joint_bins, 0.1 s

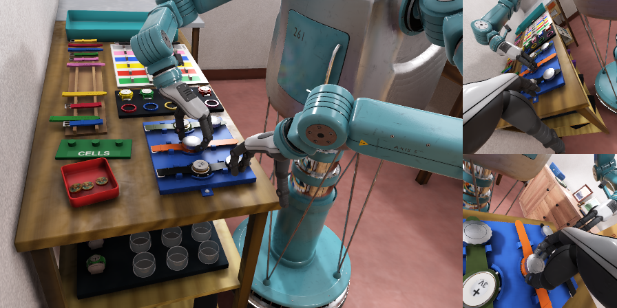R joints 67 26 -76 91 94 -70 -60, 416 -31 837, 0 -1 -100, -43 90 -1, 38, tips 15 21 124, 24 74 125, 6 74 125. L joints 53 65 -61 120 88 -57 -34, 388 200 874, 0 2 -100, -19 98 2, 96, tips 16 12 123, 24 -106 124, 6 -106 126. Torso joints 287. Base. Camera 735 594 1297, -47 -67 -57, -86 51 11

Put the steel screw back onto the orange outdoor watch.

125 135 127 139 114 141 158 62 128 128 128 128 128 128 128 128 128 128 128 128 128 128 128 128 255 128 128 128 128 128 128 128 128 128 128 128 128 128
